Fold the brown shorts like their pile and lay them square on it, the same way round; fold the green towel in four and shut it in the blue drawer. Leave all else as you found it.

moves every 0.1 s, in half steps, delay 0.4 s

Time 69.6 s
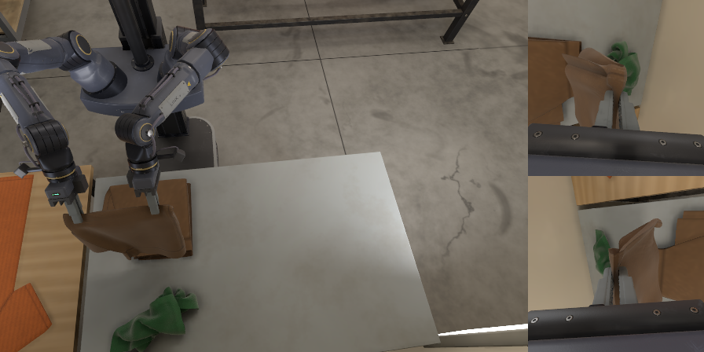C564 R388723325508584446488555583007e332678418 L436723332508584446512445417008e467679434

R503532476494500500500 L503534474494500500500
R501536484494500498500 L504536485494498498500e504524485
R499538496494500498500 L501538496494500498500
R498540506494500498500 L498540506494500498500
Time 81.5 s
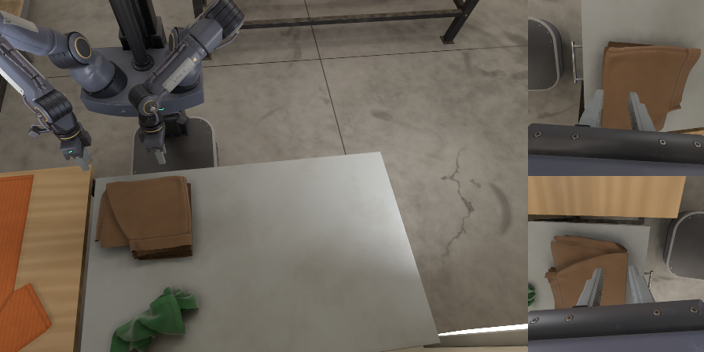C564 R367753381503598480476520595034e312663441 L426753389502598479512479403037e477668452

L501498502
L499498502500500500500
hold
hold
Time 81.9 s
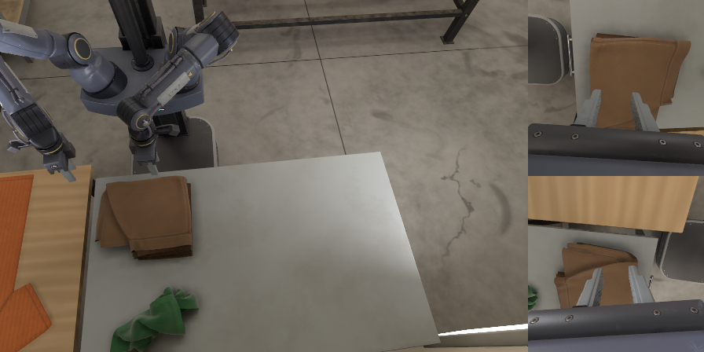C564 R362748371502599486471514595034e311667436 L424747378502599487512486402040e474673444

hold
hold
hold
R501496502
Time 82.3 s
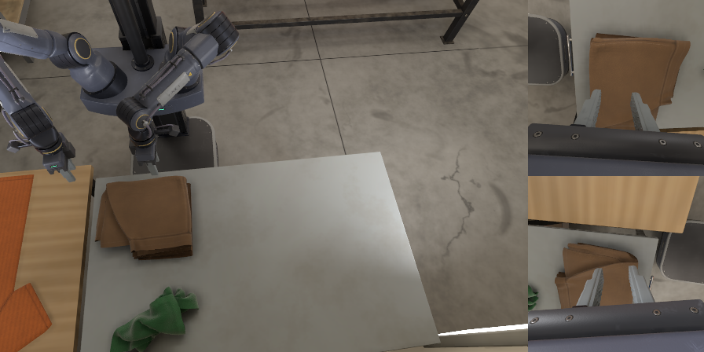C564 R362748371502599486472514595034e311667436 L424747378502599487512486402040e474673444

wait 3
B503502500
B510507500
B521514500
B532521500
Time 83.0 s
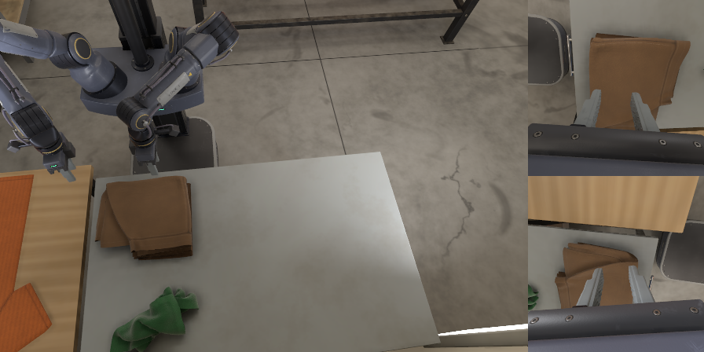C564 R362747371502599486472514595034e311667436 L424747378502599486512486402040e474673444

B541527500
R502500499 B548532499
B553536499
B554536500
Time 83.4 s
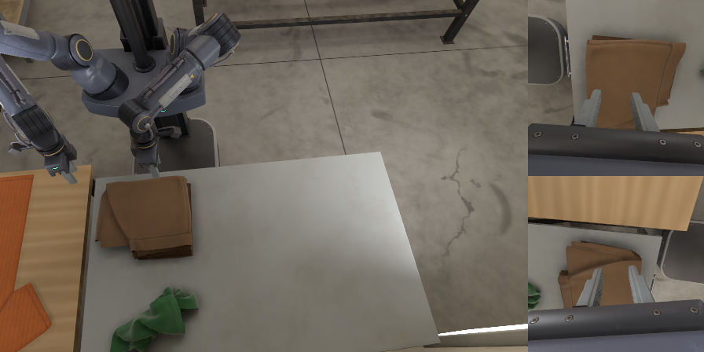C564 R365747368502599486472514595034e315667432 L426747375502599486512486402040e477673440

B552534500
B549532500
B543529500
B535524500
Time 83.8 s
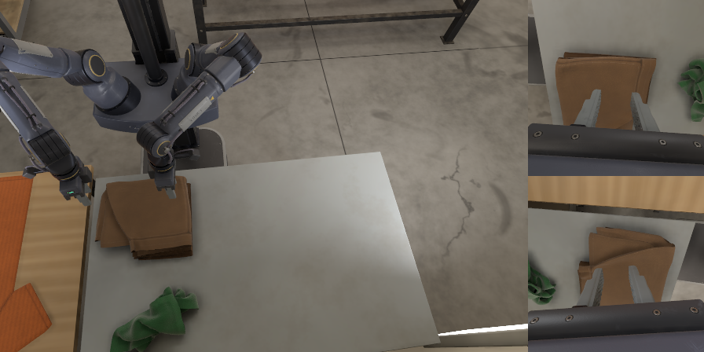C564 R380748349502599486472514595034e330667414 L442747356502599486512486402040e492673422

B524516500
R496496507500500500500 B514509500
hold
L497498503
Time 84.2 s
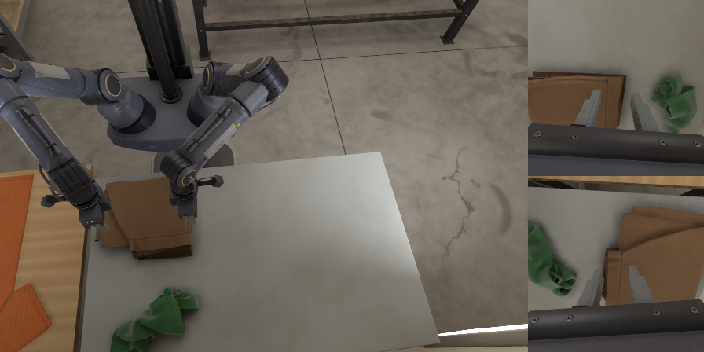C564 R396747330502599486472514595034e346667395 L458747337502599486512486402040e508673403

hold
hold
hold
hold
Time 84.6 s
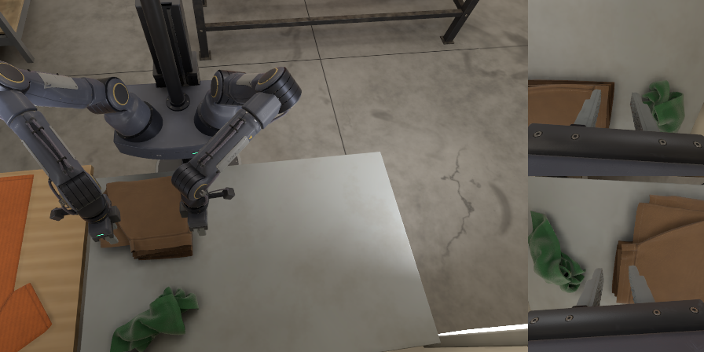C564 R402747324501599486472514595034e351667389 L464747331501599487512486402040e514673397

hold
R497500495498494501500 L497502497496500499500
R496502484495486503500 L494506492494500500500
R495504474492478506500 L489510487490500499500
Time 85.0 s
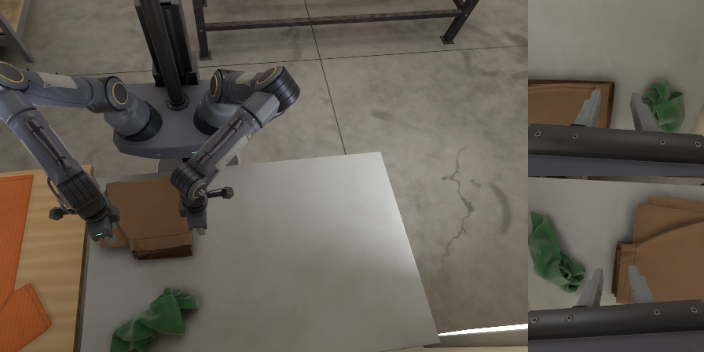C564 R401747324502599486472514595034e351667389 L463747331502599486512486402040e514673397

R494506465490472507500 L488512484486500498500
R495508461487470509500 L487514482484500497500
R493512458488470507500 L487514482486500498500
R496512457490470507500 L485514481486500498500
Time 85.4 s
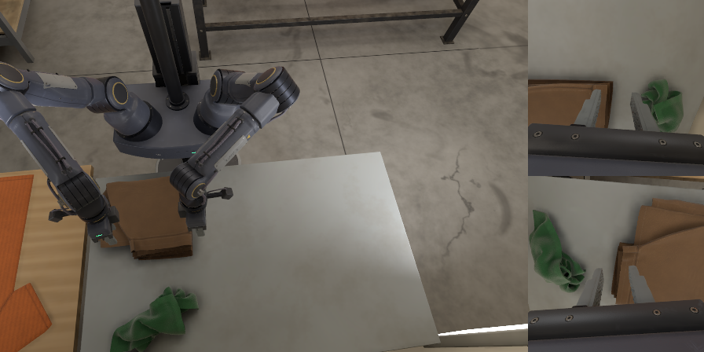C564 R401748322501599485467515593034e351668388 L463748330502599484512484402040e513673396

R496516457489468509500 L485512481486500498500
R496518455487468509500 L487512480484500499500
R496518455488470507500 L487512482484500499500
R496518455488470507500 L487512482486500498500
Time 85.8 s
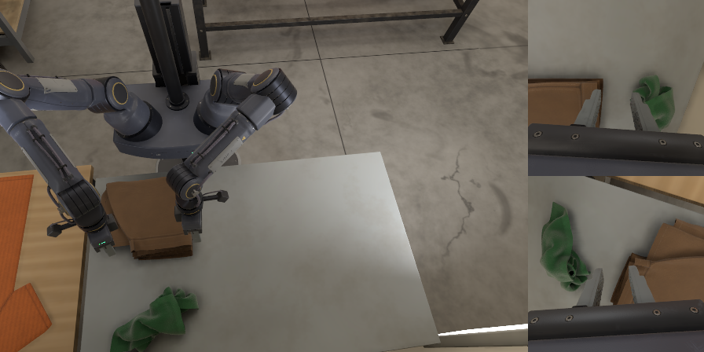C564 R400750314500597477447520583034e351670385 L460751326503597475511474404040e511673395

R497522453488468507500 L485512481486500498500
R497524451487470509500 L487514480484500497500
R497522451487470509500 L487512482484500499500
R499522452487470509500 L487512482485500500500
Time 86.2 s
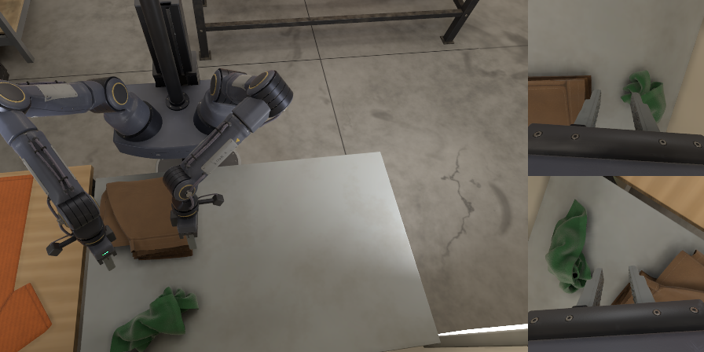C564 R399754304500595470429522567034e351675380 L457754322504593464511464407040e509673393

R500524450488470507500 L487512482486500498500
R498526448487472511500 L487512482486500498500
R498528448485472515500e504542470 L485512481484500497500
R502530449485474515500 L487512482484500497500
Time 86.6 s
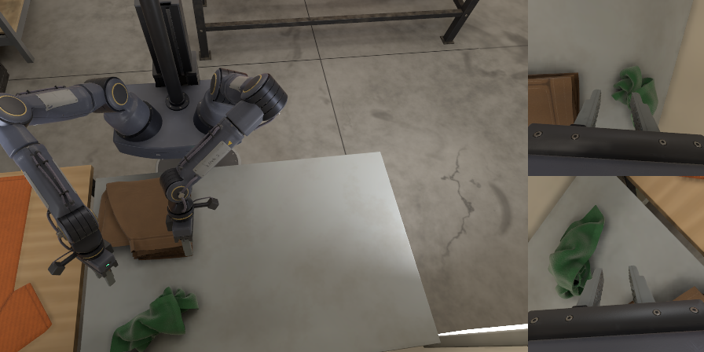C564 R398759294503592462415522547034e351680375 L454757317506589454511454412040e505674391

R502536444483474514500 L486512483486500498500
R502540442483474514500 L487510482485500500500
R504540443483474514500 L487512482485500500500
R505544441483472514500 L487512482484500497500
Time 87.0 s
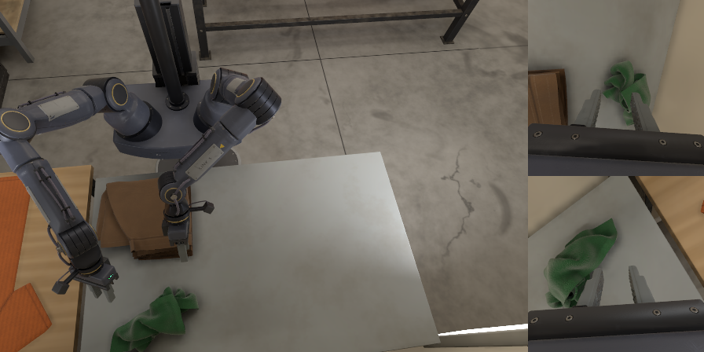C564 R398765282504589454405518526034e351688369 L451760313507583445510445417040e501675389

R504542443485474515500 L489510482486500498500
R503536453488480513500 L489508487488500499500
R504526466489486509500 L493506490490500499500
R501514482493492504500
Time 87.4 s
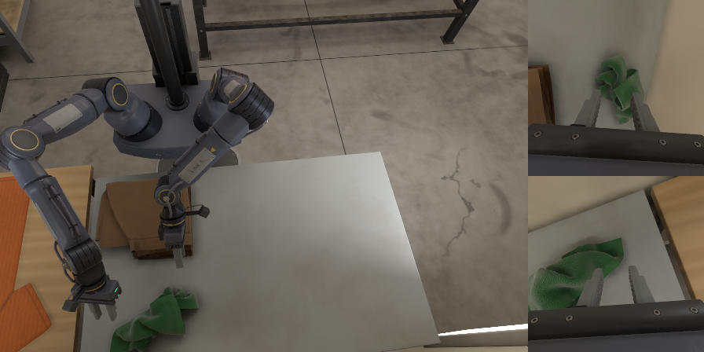C564 R398773270505584446401510505034e354697363 L448763308507577437509436423040e497677386

hold
hold
hold
hold
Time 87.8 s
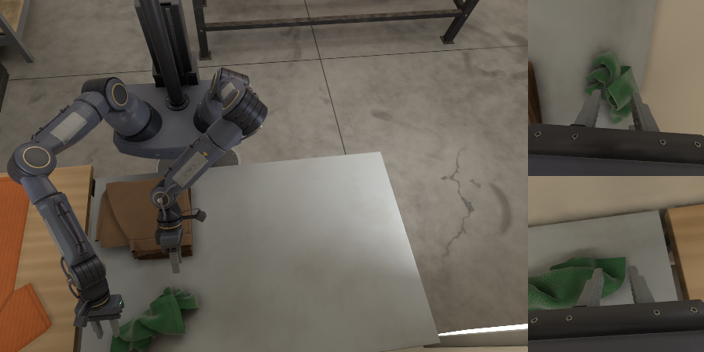C564 R399781259507579439401500489034e358707358 L445765305509571430509430429040e493679383

hold
hold
L501500502
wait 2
L501498502
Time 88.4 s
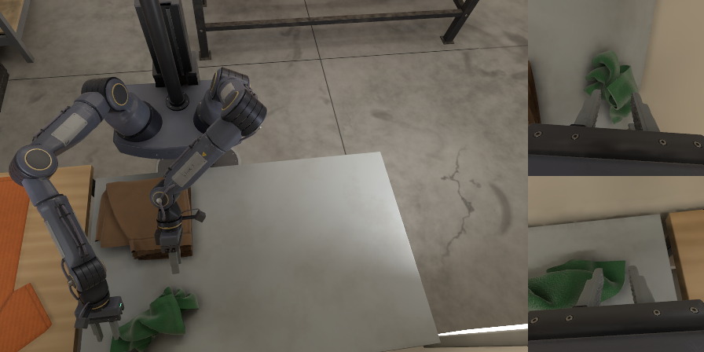C564 R399782258507579439401500488034e358708358 L445765305508571430508429430040e493679383

hold
R502500501500500500503
R501504496
R500510492500500500504
R499518487
R498522485
R498522487
R498522491500500500504
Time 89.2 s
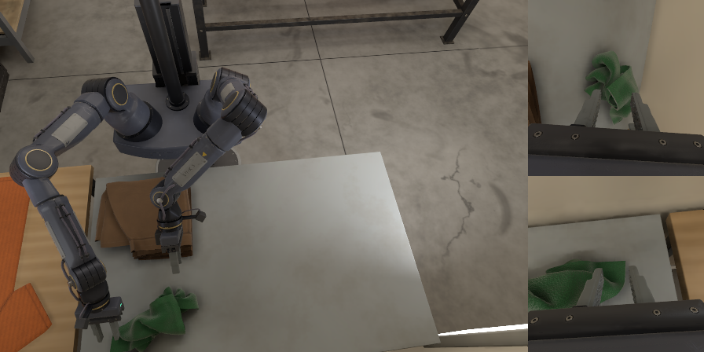C564 R399783258507579439401500488036e358708357 L445765305508571430508429430040e493679383

R500522494
R502524494
R501524496
R501524498
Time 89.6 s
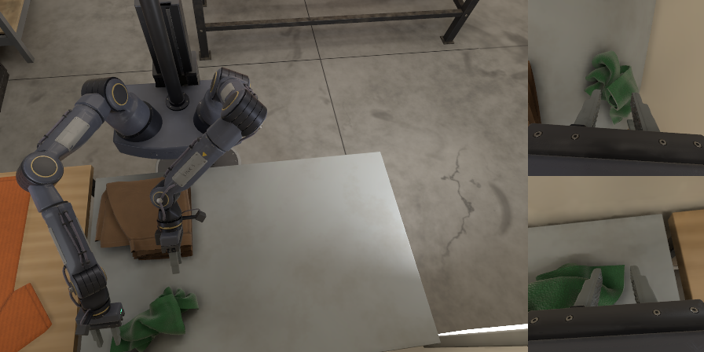C564 R399787254507579439401500488038e360714356 L445765305508571430508429430040e493679383

R500524500
R501524502
R501518502
R501510502
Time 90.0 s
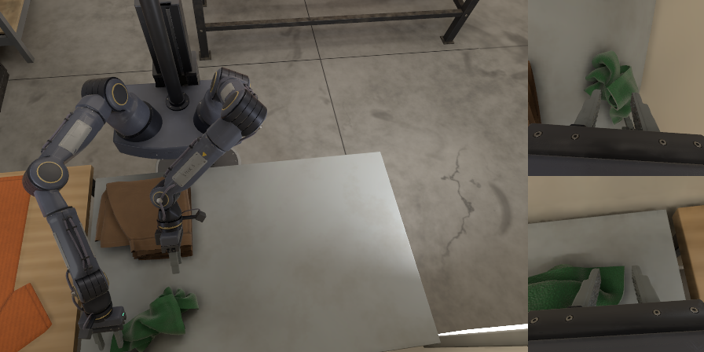C564 R399793253507579439401500488042e361718354 L445765305508571430508429430040e493679383

hold
hold
R501504502500500500494
R503504503500500500489
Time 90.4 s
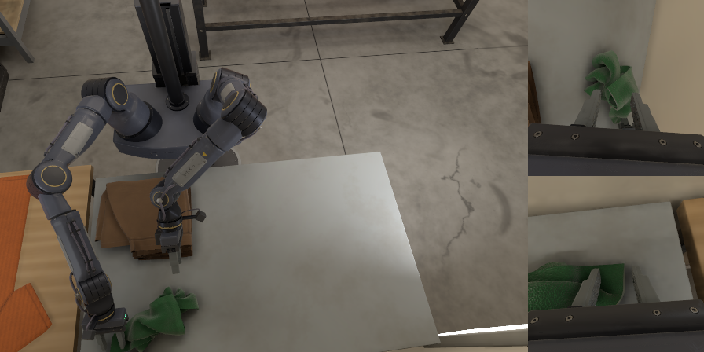C564 R399798252507579439401500488042e362721354 L445765305508571430508429430040e493679383

hold
R505502504501500502484
hold
R501504502499500502490
R503504503500500500500
R503504503502500501497
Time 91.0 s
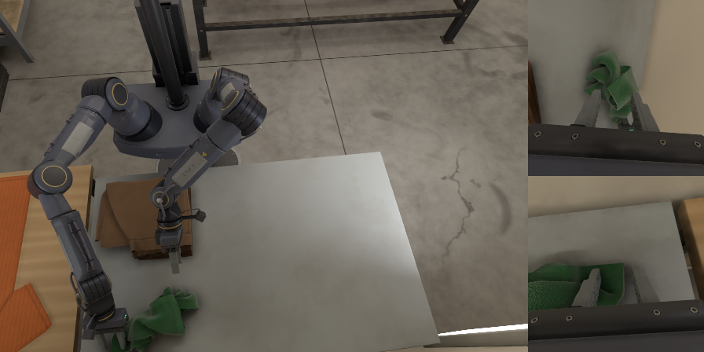C564 R399798252508578438401501488042e362721354 L445765305508571430508429430040e493679383

R503504503
R503504503500500500494
R505504504
R505504506502500501496
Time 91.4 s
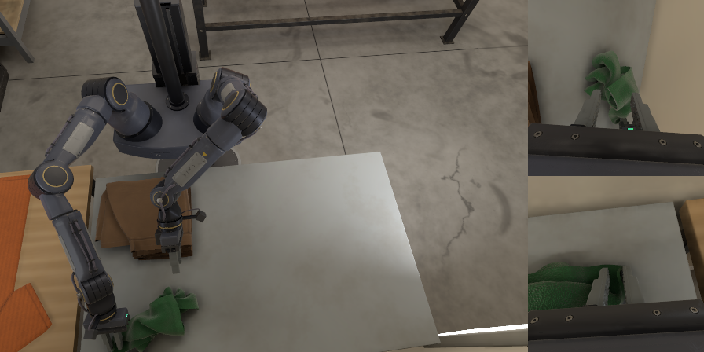C564 R400798252508578438401500488018e363721354 L445765305508571430508429430040e493679383

R505504506
R505504504
R507504504
hold
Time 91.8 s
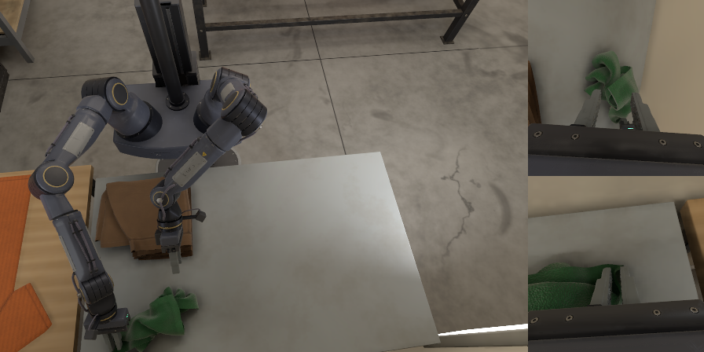C564 R400798252508578438401501488011e363721353 L445765305508571430508429430040e493679383

R505504506
hold
hold
hold
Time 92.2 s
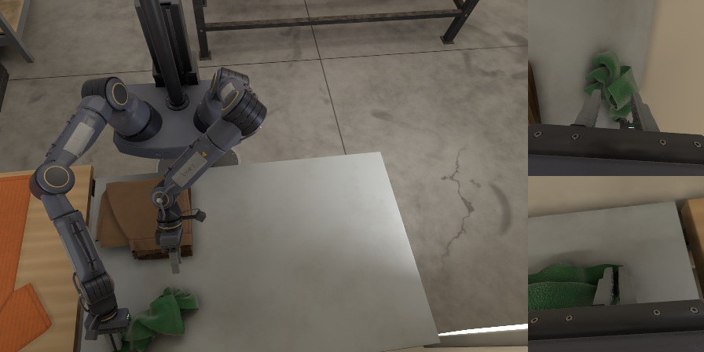C564 R401798252507579439401500488007e364721353 L445765305508571430508429430040e493679383

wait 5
R503494505
R503482505e495496503
R504466507500500500495e493484504
R504452509e492474506 L501498502
R505448512
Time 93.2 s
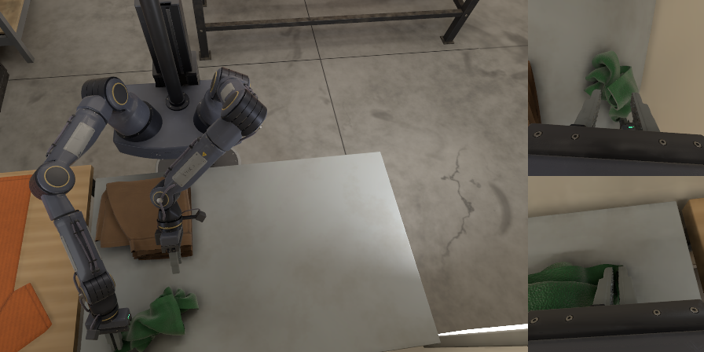C564 R401798252507579439401500488006e364721353 L445765305508571430508429430040e493679383

R507450512
R510452515
R513452518
R516456523
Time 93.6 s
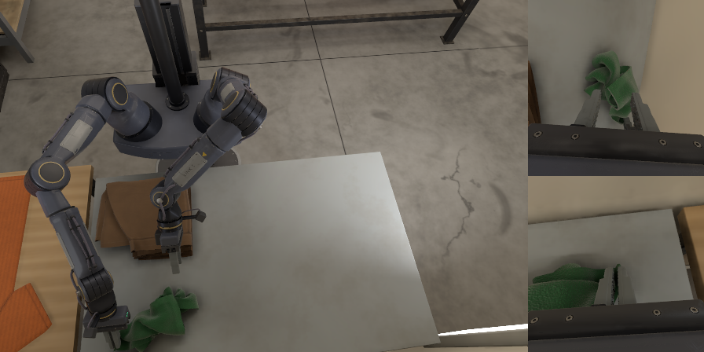C564 R402791254507579439401500488005e363717354 L445765305508571430508429430040e493679383

R516458523
R515464521
R511474518
R507486512
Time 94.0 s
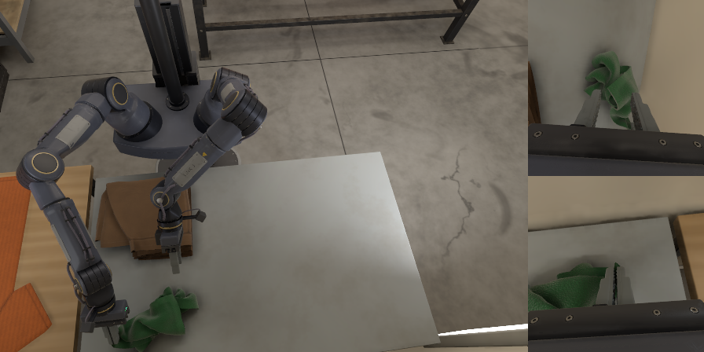C564 R404781257507579439401500489002e361710356 L445765305508571430508429430040e493679383

hold
hold
hold
R505486504499504498500 L503496505
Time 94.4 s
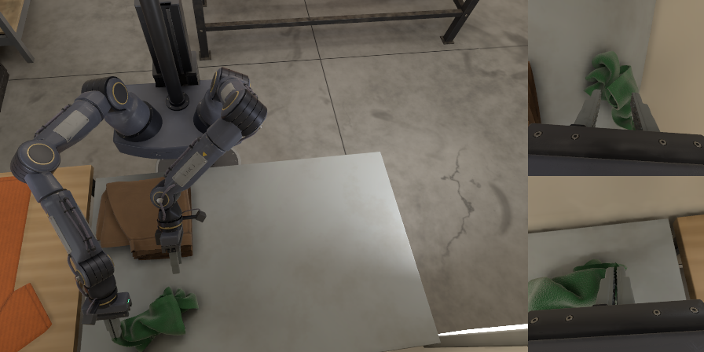C564 R407775260507579439401500488002e361703358 L445765305508571430508429430040e493679383

R509472505498508493500 L506494508
R514456508499514487500 L509490511498500499500
R519446512501520484500e502480509 L511488513498500499503
R521442512499522481500 L510488515
R519444512499522481500 L510488515498500499504
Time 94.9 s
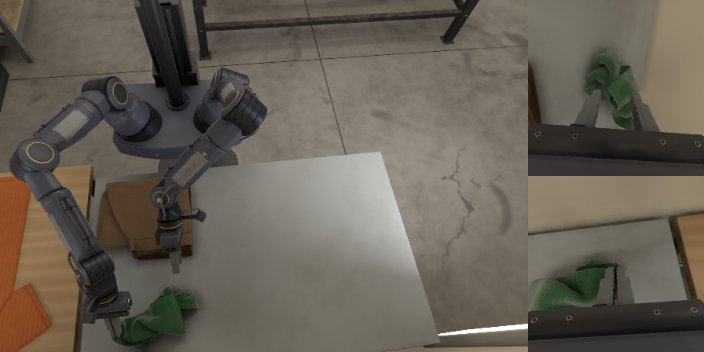C564 R407773261507578438400502490002e361702359 L446765305508571430508429430040e493679383

R518442511499522481500 L512488516
R519442514499522481500 L513488514
R519444514499522483500 L513488514498500501500
R516444511499522483500 L510488515498500501503
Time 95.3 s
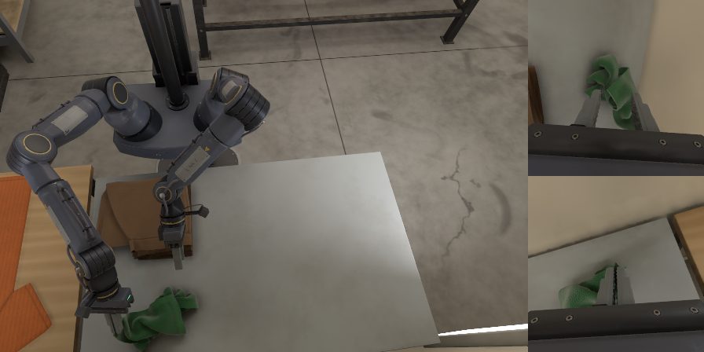C564 R411762262508577437401514504002e362697361 L448763307509570429508429431044e495676385

R516444511499522481500 L512486516
R513446512499522481500 L510488515498500499500
R513446512499520481500 L513488514
R513446512499520481500 L513488514498500499503
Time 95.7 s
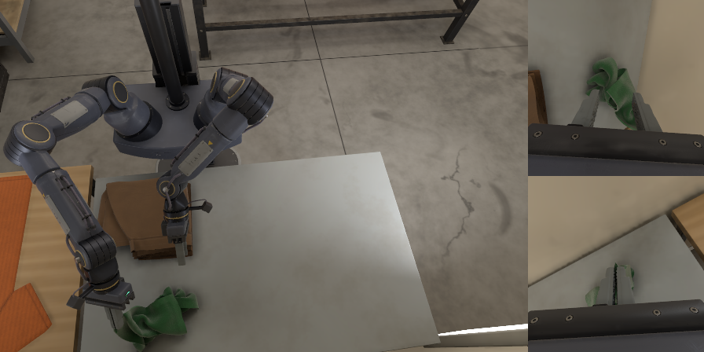C564 R415751265508576435406527520002e363690364 L450761310508569428508428432047e497674388

R513448512498522479500 L513486514
R513450512500520479500 L510486515498500499500
R513448512500520479500e502488509 L510488515
R511448512500520479500 L510488515498500499500
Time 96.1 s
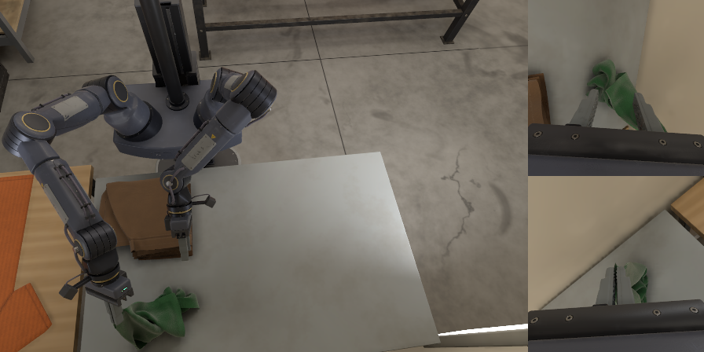C564 R417739267508574434414539534002e365685367 L453758313509568427508427432050e499671391

R511450512500520479500 L513488514
R511448512500520479500 L513488514498500499504
R511448512499520481500 L512488516
R509452513499522481500 L510488515498500499505
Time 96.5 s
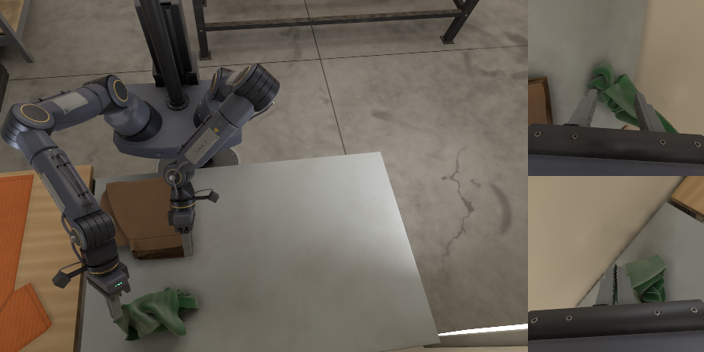C564 R420729269509573432427552545002e366681370 L455756316509567427508426433050e501669395

R509450511498520479500 L511486513
R509452511500520479500 L511488513498500499506
R509452513500520479500 L512488516
R509454513500520479500 L512488516
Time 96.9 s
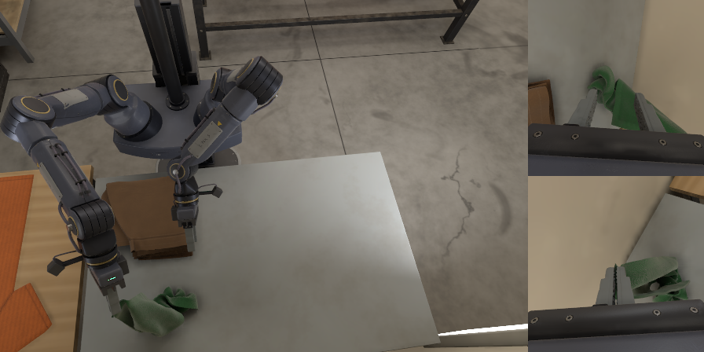C564 R422719271510571431443561555002e367677372 L457753318509566426508425434050e502667398

R507452512498520479500 L510486515e513496514
R507452512500520479500 L510486515498500499503
R505454512499520481500 L511488513
R505456512499520481500 L511488513498500501500
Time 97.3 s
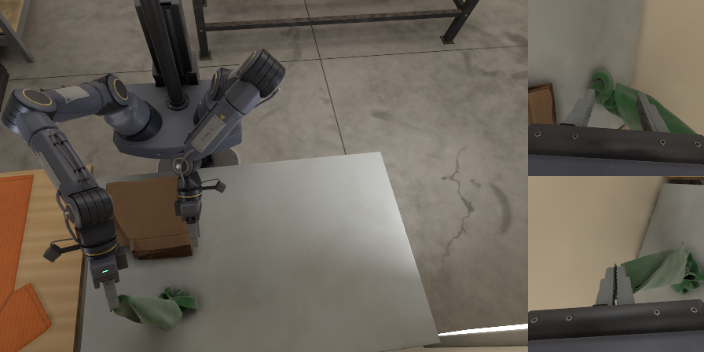C564 R424709273510569429462569562002e369674375 L460751321509566425508425435056e504665402

R504466509499516483500 L509490513
R502474507499512487500 L507492510498500499500
R501486504500508494500
hold
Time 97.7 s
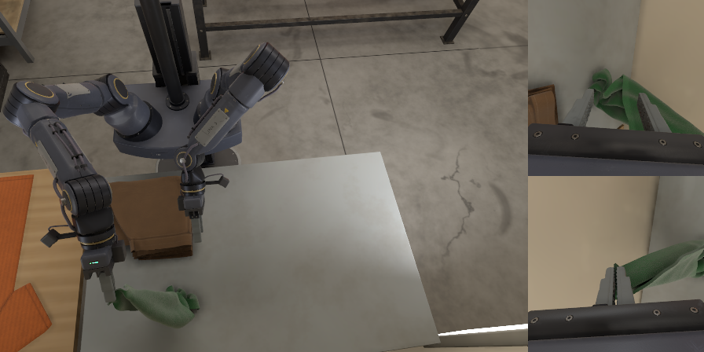C564 R426699275509568427481573565002e371671378 L462749324509565424507424436059e506663406

hold
hold
hold
hold
